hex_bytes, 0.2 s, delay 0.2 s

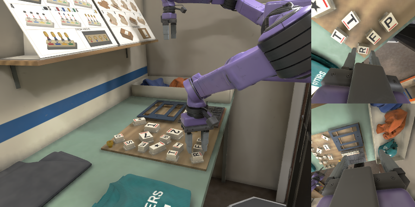R 78 52 1259, 0 100 0, 44 0 90, 94. L 118 390 638, 0 100 0, 99 0 15, 42. Base. Camera 452, -2 33 94, 100 5 0

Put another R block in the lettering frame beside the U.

8008008008008008000008007FF8DA8008008008E2800800800
